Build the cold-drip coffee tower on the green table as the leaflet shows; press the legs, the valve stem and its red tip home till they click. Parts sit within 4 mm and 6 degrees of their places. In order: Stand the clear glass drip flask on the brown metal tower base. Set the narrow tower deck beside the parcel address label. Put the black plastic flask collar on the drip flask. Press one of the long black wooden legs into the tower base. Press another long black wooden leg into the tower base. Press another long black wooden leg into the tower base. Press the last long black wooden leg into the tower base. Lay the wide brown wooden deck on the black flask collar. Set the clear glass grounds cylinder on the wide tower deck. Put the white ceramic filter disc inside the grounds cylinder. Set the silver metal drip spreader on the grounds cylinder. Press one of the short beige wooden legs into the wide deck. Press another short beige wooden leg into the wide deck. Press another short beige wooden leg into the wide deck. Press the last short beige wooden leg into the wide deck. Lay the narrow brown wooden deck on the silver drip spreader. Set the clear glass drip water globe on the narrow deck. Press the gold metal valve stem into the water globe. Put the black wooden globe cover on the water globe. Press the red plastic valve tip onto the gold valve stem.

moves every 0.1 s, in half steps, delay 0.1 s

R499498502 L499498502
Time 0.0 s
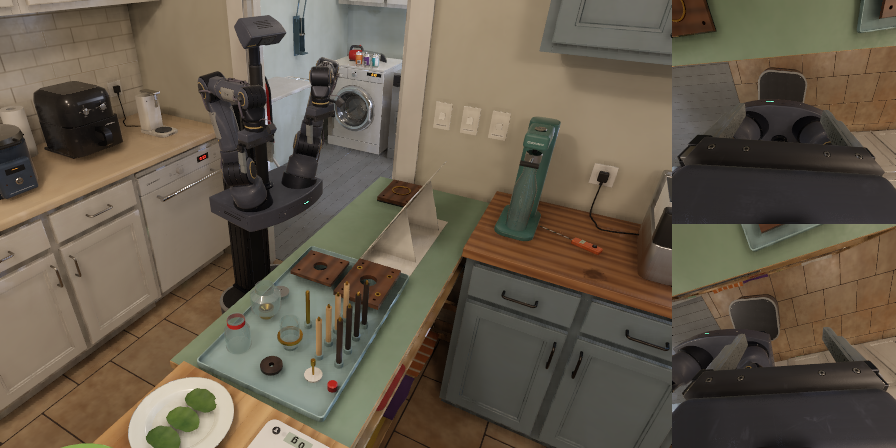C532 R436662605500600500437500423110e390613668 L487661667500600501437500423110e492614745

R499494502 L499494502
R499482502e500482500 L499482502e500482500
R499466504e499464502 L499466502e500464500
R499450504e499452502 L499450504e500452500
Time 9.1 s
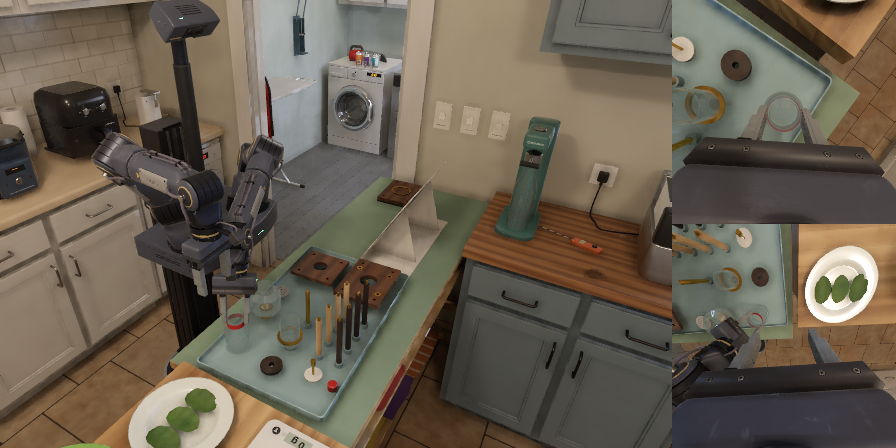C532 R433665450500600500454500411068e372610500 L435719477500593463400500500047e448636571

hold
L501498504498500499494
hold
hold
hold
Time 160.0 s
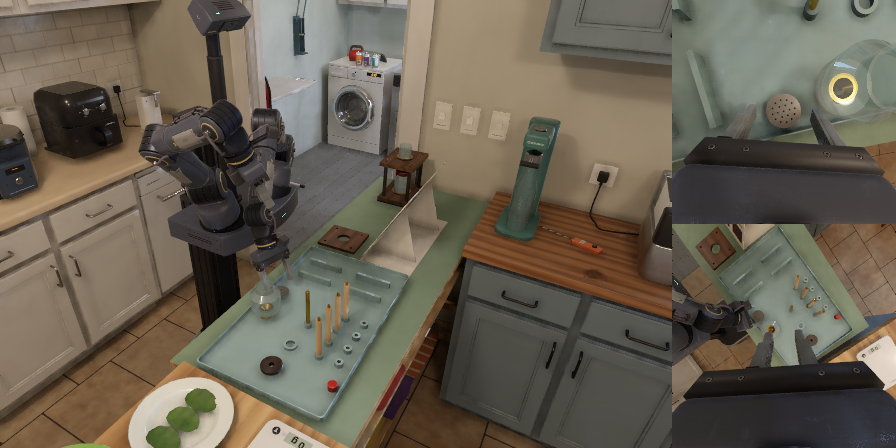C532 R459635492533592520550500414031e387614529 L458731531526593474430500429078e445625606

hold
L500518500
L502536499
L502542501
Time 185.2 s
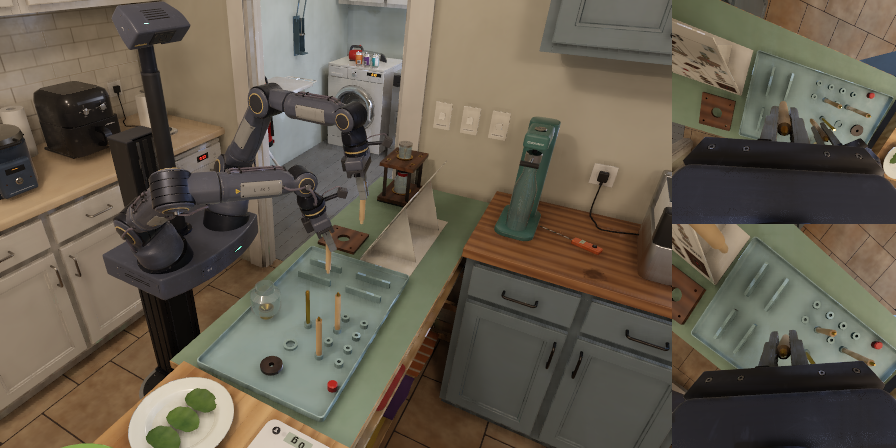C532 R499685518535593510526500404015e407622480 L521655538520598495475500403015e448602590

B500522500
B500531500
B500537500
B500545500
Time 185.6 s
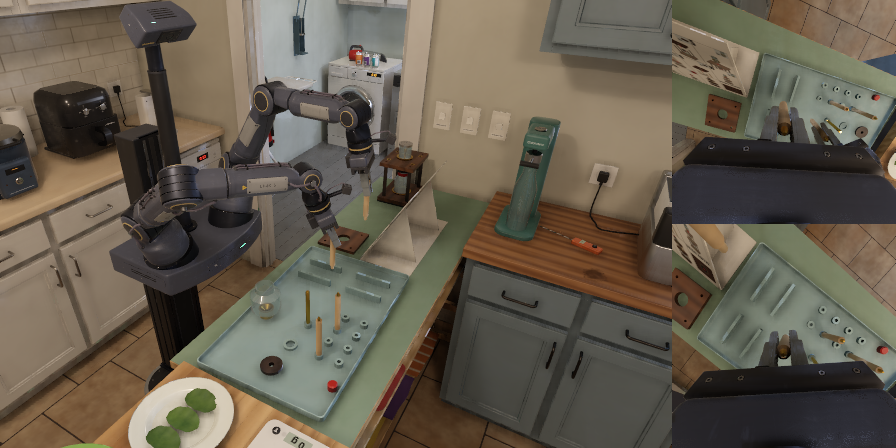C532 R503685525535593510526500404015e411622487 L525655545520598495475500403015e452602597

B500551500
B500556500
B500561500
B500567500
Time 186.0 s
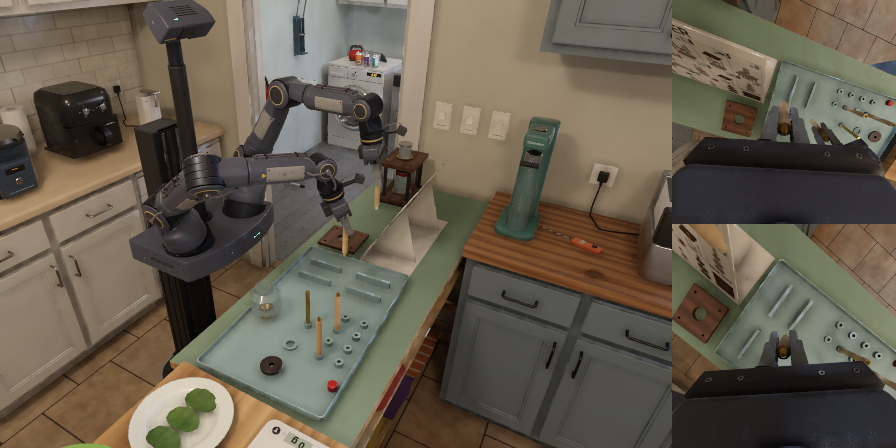C532 R513685542535593510526500404015e421622505 L535655562520598495475500403015e462602615

B500571500
B500573500
B500574500
B500575500
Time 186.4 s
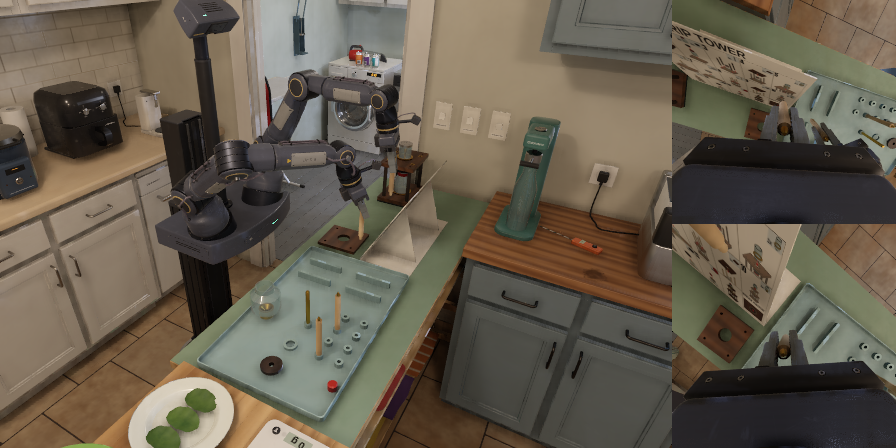C532 R527685567535593510526500404015e435622529 L550655587520598495475500403015e476602639

B500577500
B500575500
B500576500
B500573500
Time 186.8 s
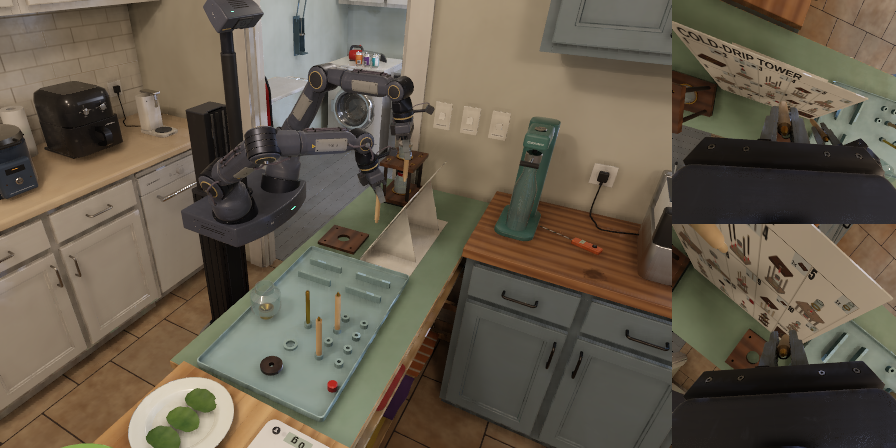C532 R542685594535593510526500404015e450622556 L565655614520598495475500403015e492602666

B501570500
B501567500
B500562500
B500557500
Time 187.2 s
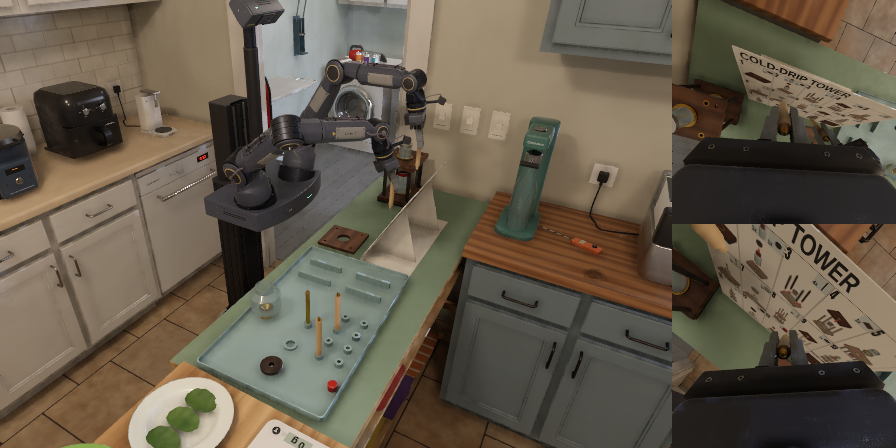C532 R555685617535593510526500404015e465622581 L578655636520598494475500403015e506602691

B500551500
B500545500
B500538500
B500531500
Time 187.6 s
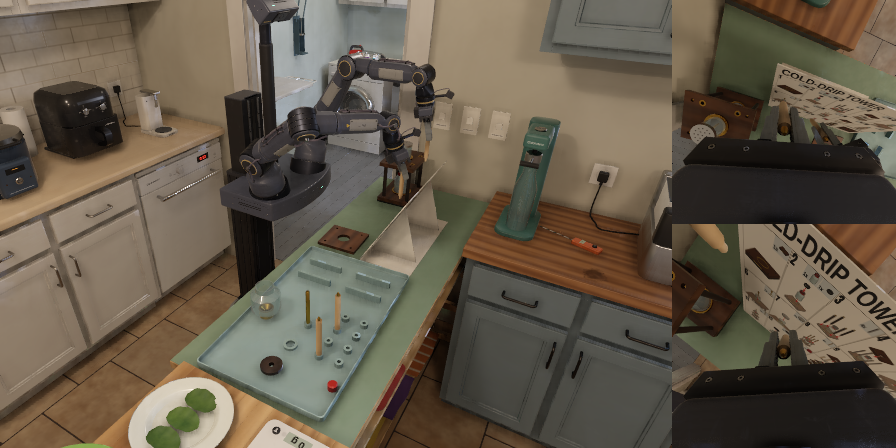C532 R568685638535593509526500404015e476622600 L590655658520598494475500403015e517602710

B500523500
B500515500
B500507500
hold
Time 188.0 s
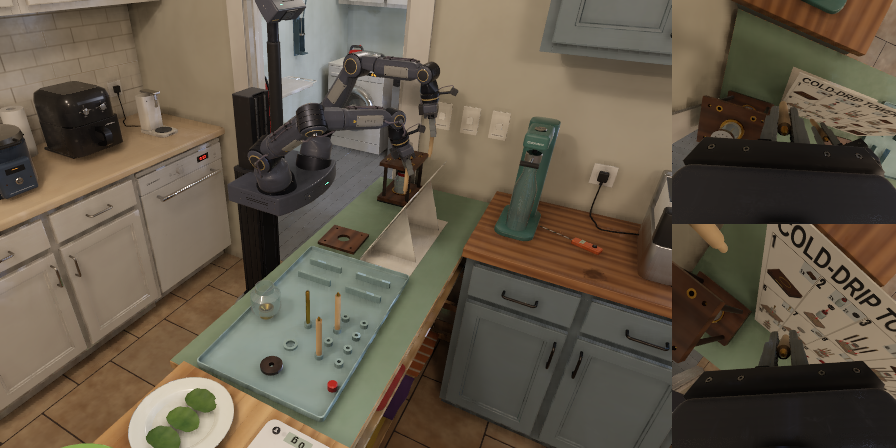C532 R572685646535593509526500404015e481622609 L595655666520598494475500403015e522602719

hold
L496504522
L499512549
L499520581
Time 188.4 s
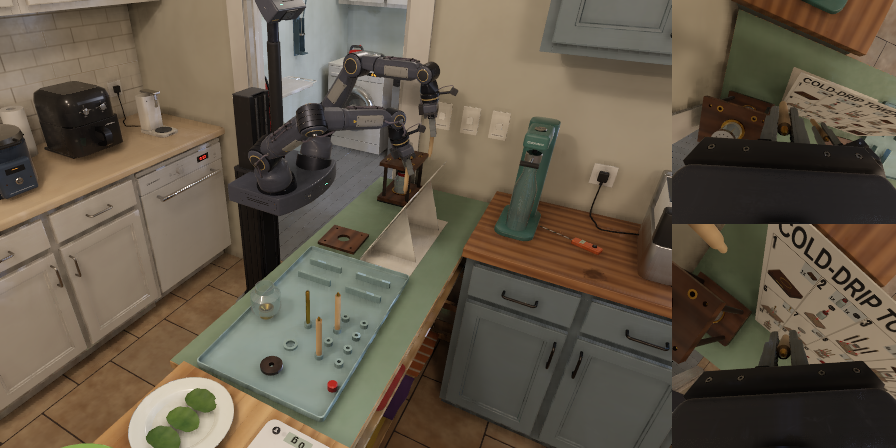C532 R573685647535593510526500404015e481622609 L595656668520598495475500403015e522601720

L499528601
L498530612
L497532615
L496530611502500501500
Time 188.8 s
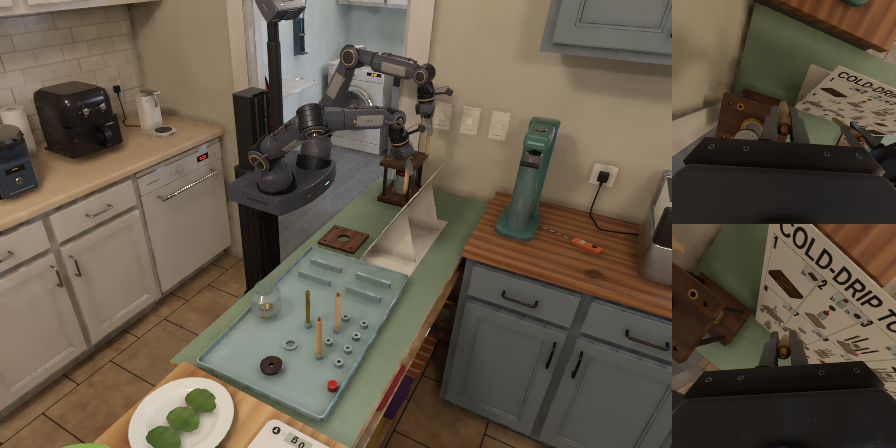C532 R573685647535593510526500404015e481622609 L595661687520598494475500403015e518596733

L498530607
L498524589
L498516566
L497508532
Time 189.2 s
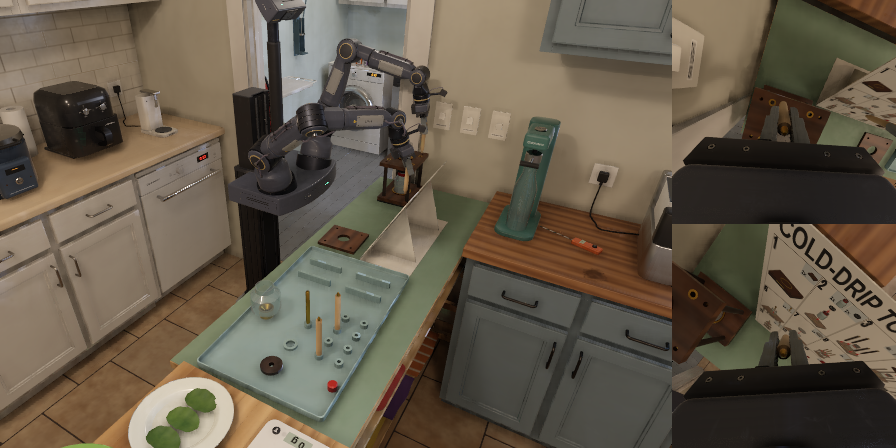C532 R573685647535593510526500404015e481622609 L595668708520598495475500403015e515594746

L497502510
hold
hold
L499508502
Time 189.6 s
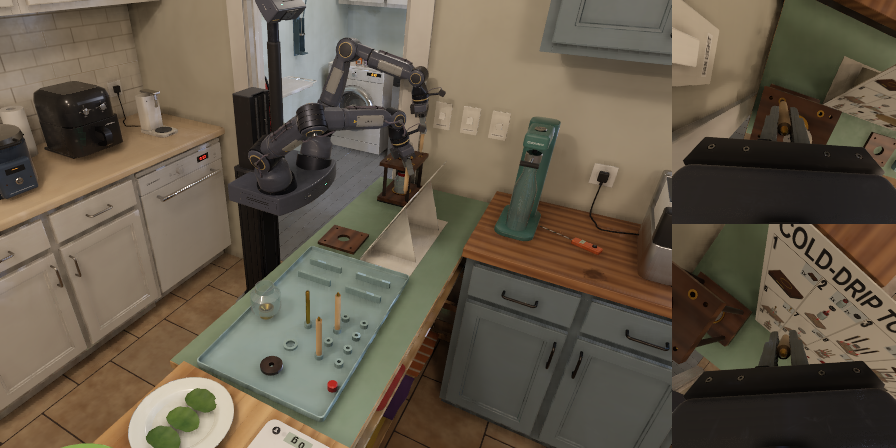C532 R573685647535593510526500404015e481622609 L595669712520598495475500403015e514593748

L501520504
L499526504
L498524501
L498518499
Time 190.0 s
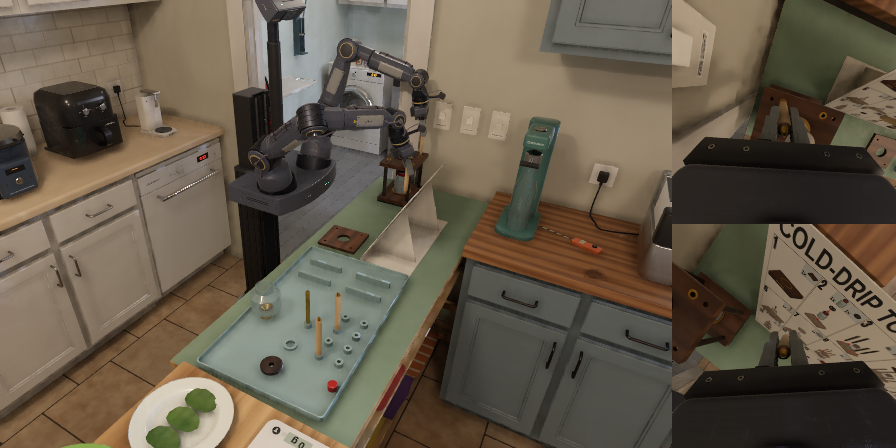C532 R573685647535593510526500404015e481622609 L596672713519598495475500403015e515594748

L498514499
L498508501
hold
hold
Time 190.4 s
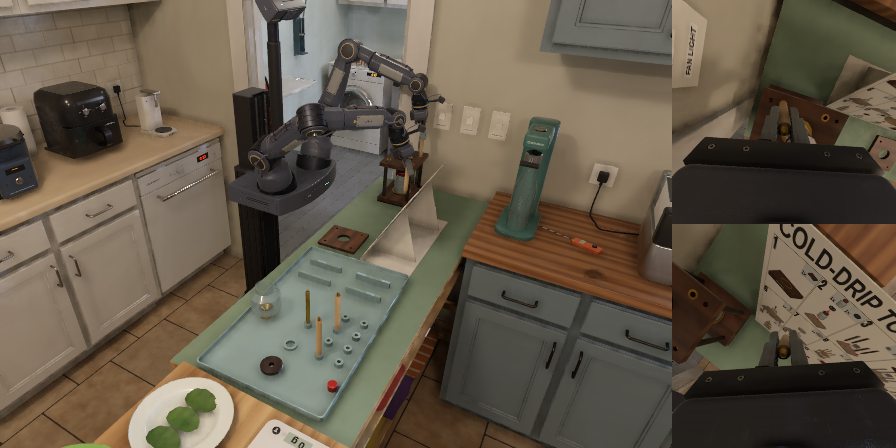C532 R573685647535593510526500404015e481622609 L596676713519598495475500403015e516594747

L498508499
L498516499
L498518499
L498520501
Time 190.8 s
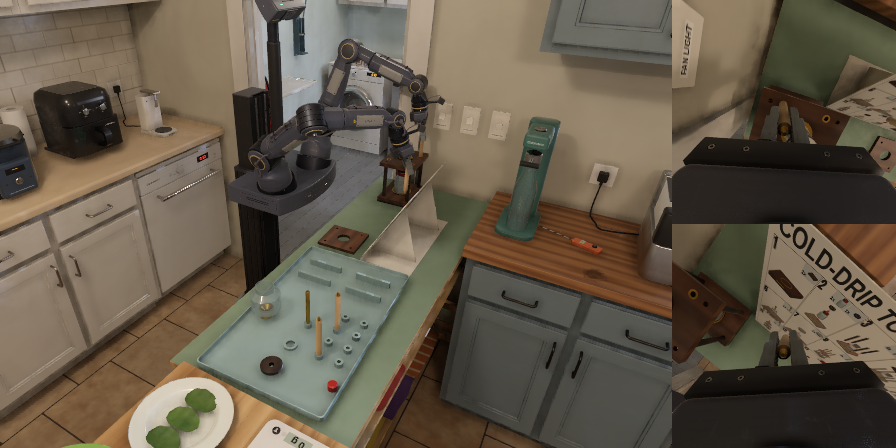C532 R573685647535593510526500404015e481622609 L596677712520598495475500403015e517594747

hold
hold
L498510501
L498502501
L498500501
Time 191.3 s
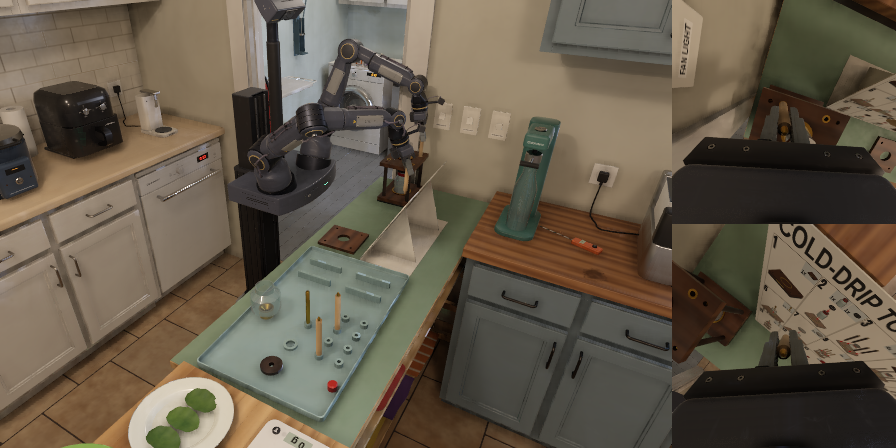C532 R573685647535593510526500404015e481623609 L596677712520598495475500403015e517594746

hold
hold
hold
L496500501500500500516
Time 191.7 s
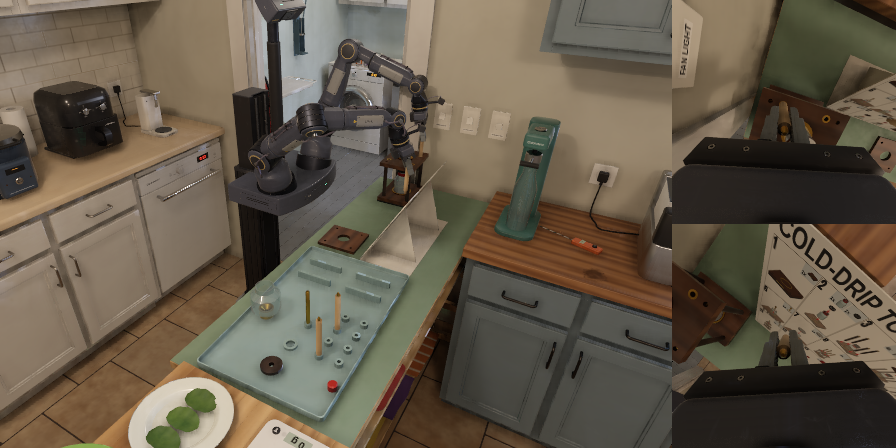C532 R573685647535593510526500404015e481623609 L596677712520598495475500403015e517594747

hold
hold
L498500501
hold
hold
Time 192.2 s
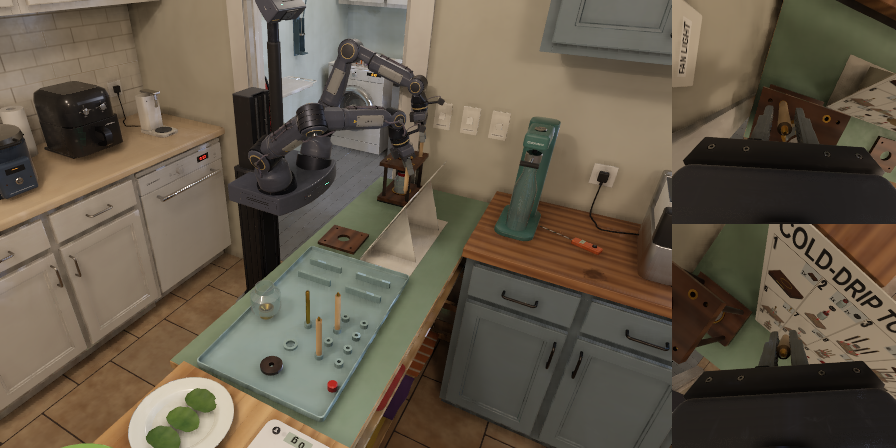C532 R573685647535593510526500404015e481622609 L596678713520598495475500403031e516594747

R497496503 L498494499
R501486513 L498478499
R507474529 L498456501
R513458551 L498438501
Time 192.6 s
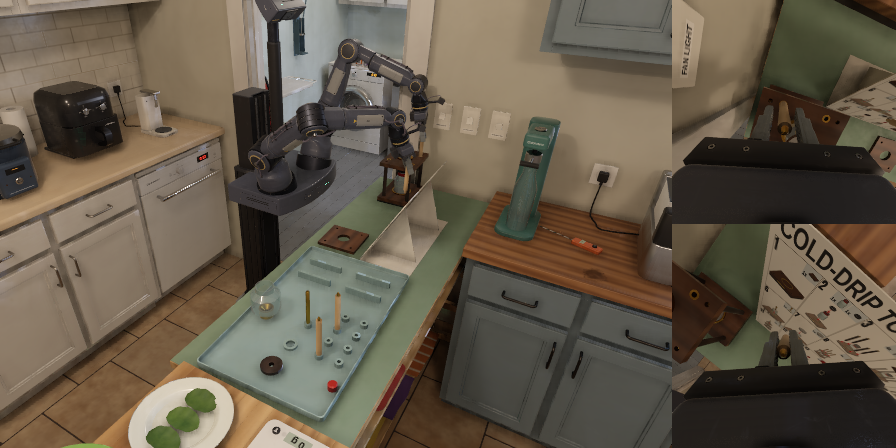C532 R573685647535593510526500404015e481622610 L596677713519598495475500403031e516594747

R516448571 L498426499
R519446582 L503422497500502500500
R522450587501500498500 L510418492500506500505
R525460590e544502560 L532430480499520498500
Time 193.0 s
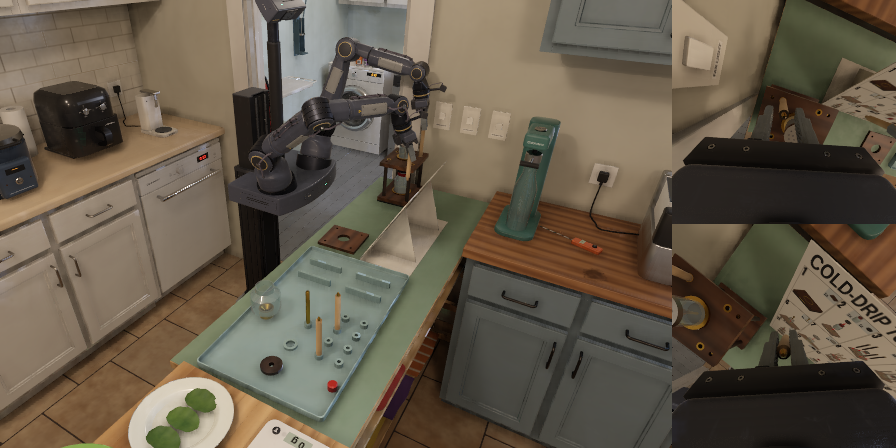C532 R576676659535593510526500404015e486619618 L596664712520598495475500403031e514593749

R524470594e545508562 L555446465499532496500
R524482594501500498500 L567462458499536496500
R525490592 L568464456499536496500
R517498575 L553470465497530497500
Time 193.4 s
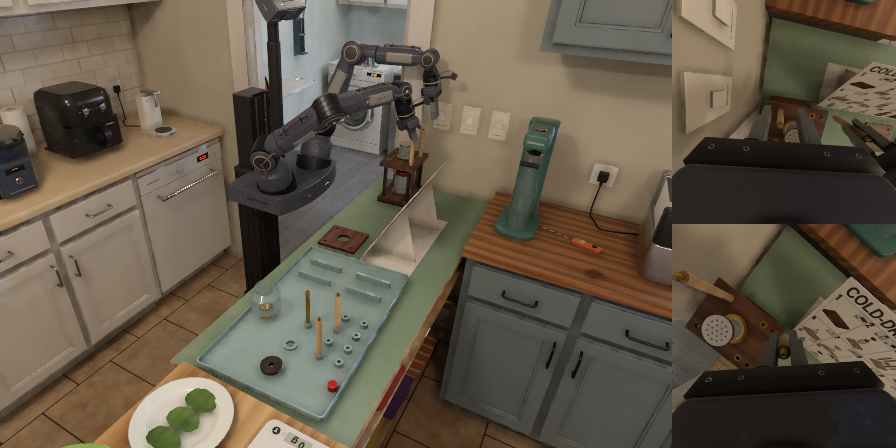C532 R582669680536593510526500404015e495620631 L606650706520598491457500410036e522596742

R510500555 L538478475497524497500
R503500526 L518488486
hold
hold
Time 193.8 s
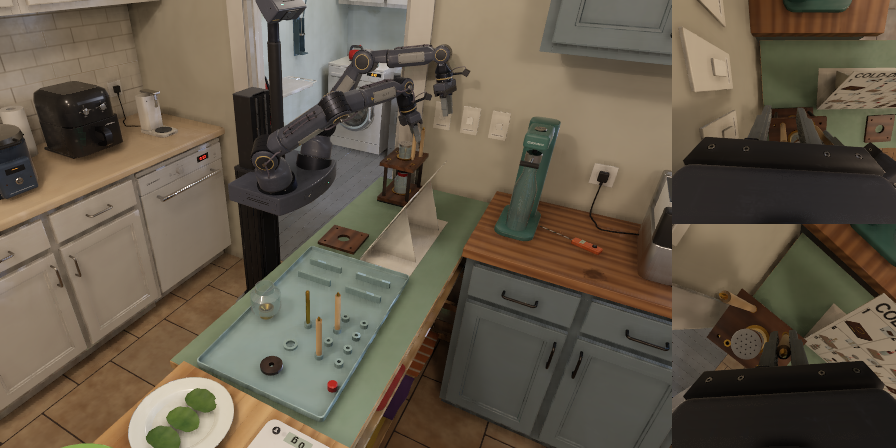C532 R585669692536593510526500404015e500621641 L615646701519597485442499419036e531602737

hold
R498508499
R498520499501500498500
R499524498
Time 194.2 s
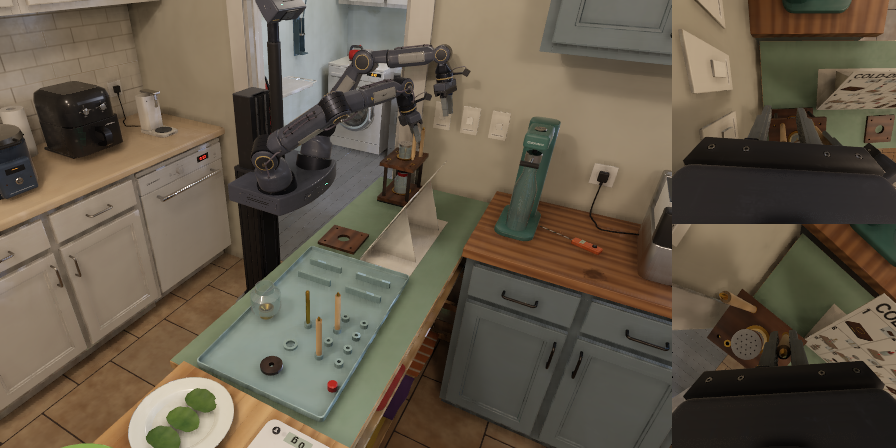C532 R585669692536593510526500404015e500621641 L615646701520597485442499418036e531602737

R497520497
R496518499
R496516501
hold
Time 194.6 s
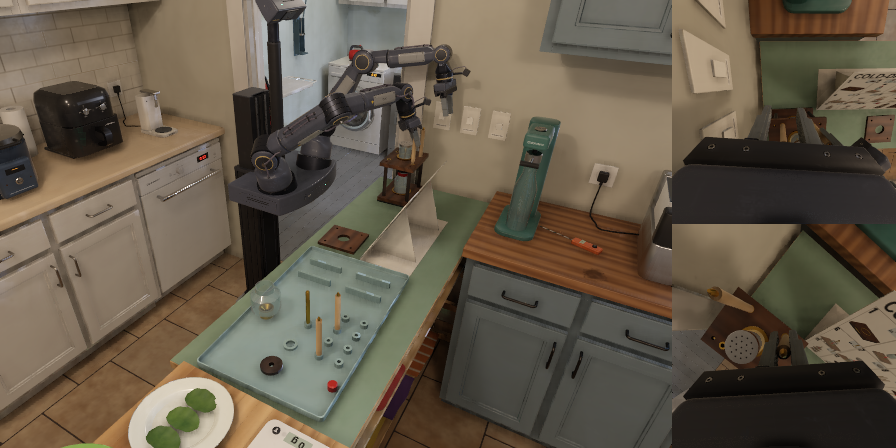C532 R585674691537592510526500404015e500622639 L615646701520597485442499418036e531602737

hold
hold
R496506499
R498514499
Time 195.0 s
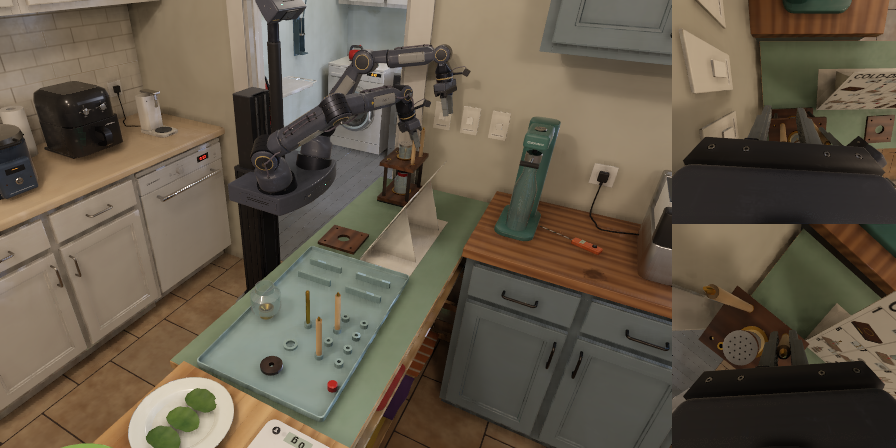C532 R585675692537592510526500404015e500623639 L615646701520597485442499418036e531602737

R498520499
R500516500
hold
hold
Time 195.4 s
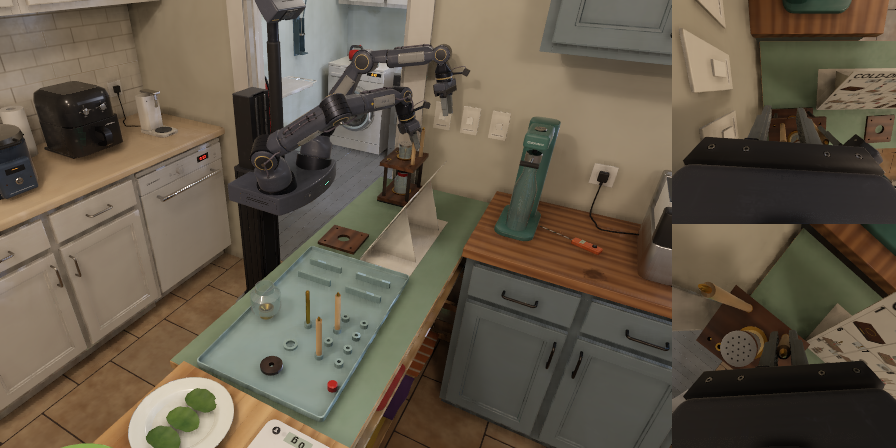C532 R585677692537592510526500404015e500623639 L615646701520597485442500418036e531602737

R498506499e505510495
R496498499
R494496498
hold
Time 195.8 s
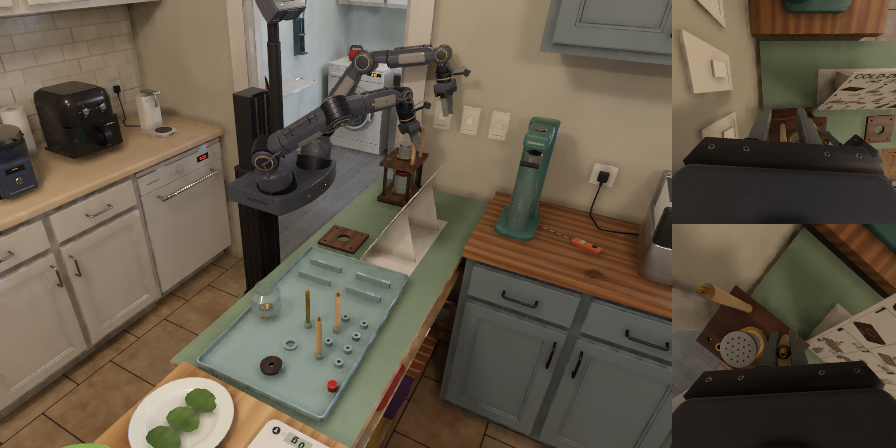C532 R585677692537592510526500404015e501624639 L615646701520597486442499418036e531602737

hold
R496496499500500500516
hold
hold
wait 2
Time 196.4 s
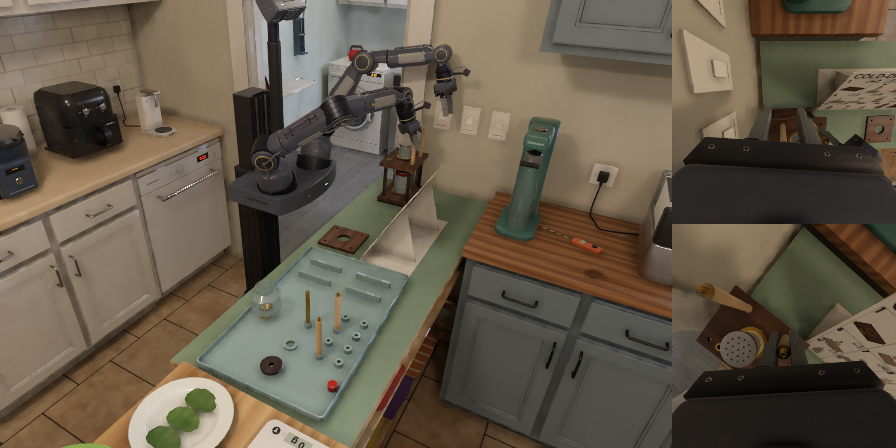C532 R585677692537592510526500403015e501624638 L615646701520597485442499418036e531602737

R496498499
R496488499
R496466499
R498444499
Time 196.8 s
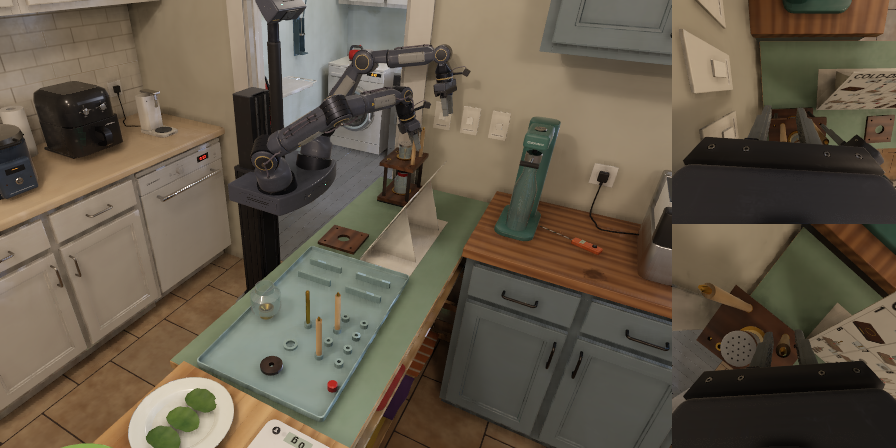C532 R585676691537592510526500403031e500623638 L615646701520597485442499418036e531602737

R498430501
R495422496
R491418489500502500500
R478442467499506502505 L492504492502502501500
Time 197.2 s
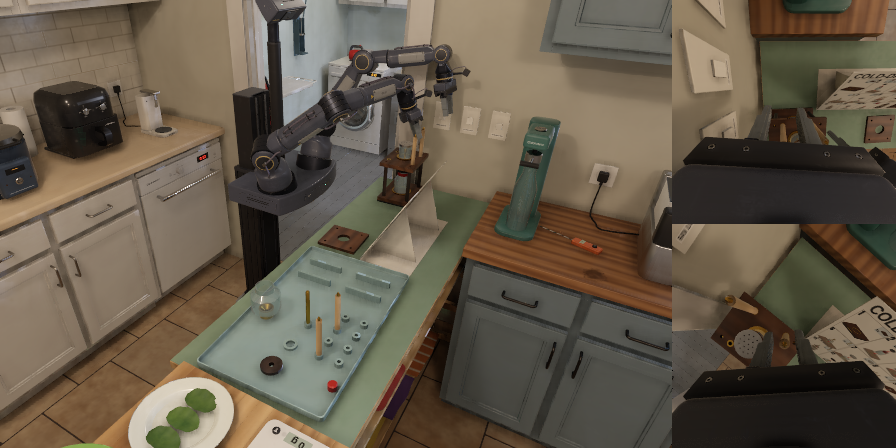C532 R585663691537592510526500404031e499620642 L615646701520597485442499418036e531602737

R460490435498514506500e472484453 L485516479
R447530407498520508500 L474532460503504505500
R441544397498522508500 L462548444506506508500
R440544401500522508500 L454560433508508508500
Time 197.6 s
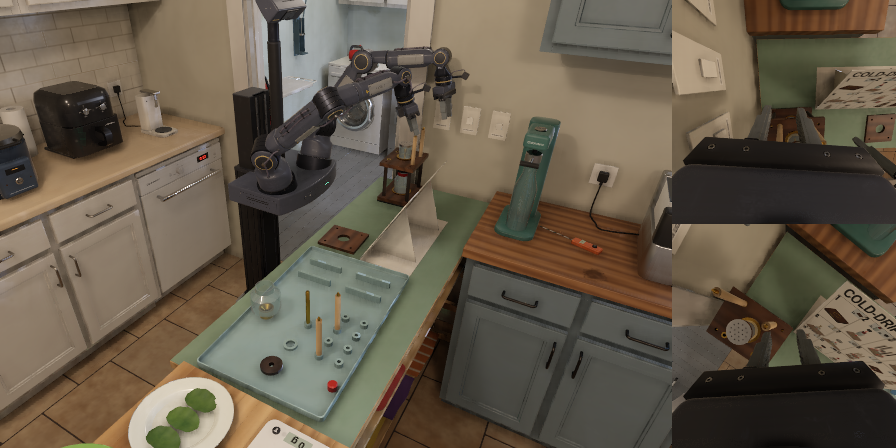C532 R579659680535594506518500402036e493616634 L613649697518597486441500419036e530602735

R440544403500522508500 L453564431508508508500
R442544403500522508500e447494442 L453564431506508508500e498512454
R442546403500522508500e450498447 L453564429506508508500
R442544403500522508500 L453564429508508508500
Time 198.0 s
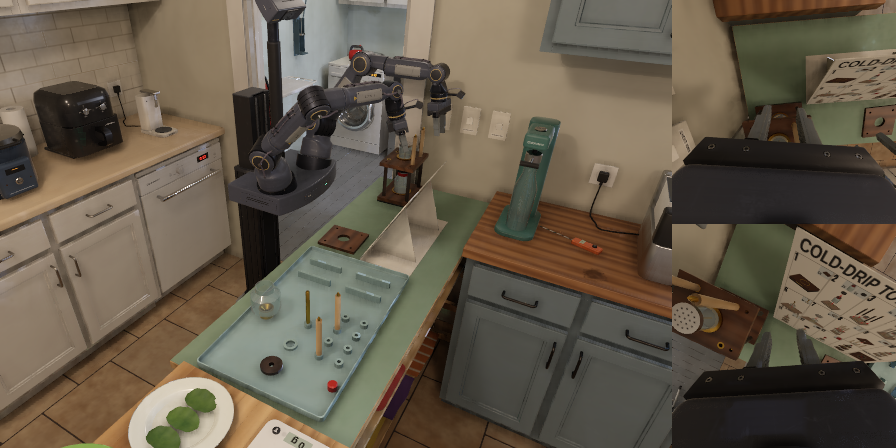C532 R567669659530595501502500400036e481613621 L604662683511599491437500423036e529603728

R443542406500522508500 L453562431508508508500
R443544406501522511500 L453564431508508508500
R441546405501522511500 L455564431508508508500
R449540415502520509500e458502470 L461556439506506508500
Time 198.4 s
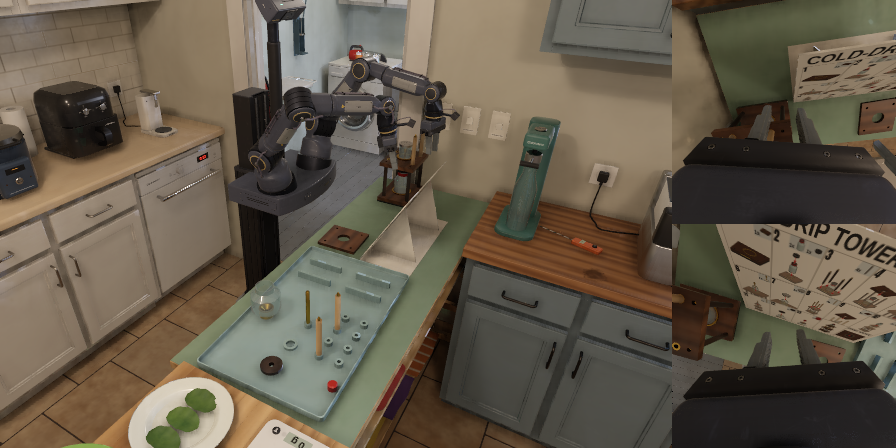C532 R556678640524597497486500401036e469611612 L595676669505600496432501426036e530607718

R458530434501516504500e470504475 L469542456505504505500
R472518459501510504500 L480524474501504502500
R488506484499504502500 L490508491
hold
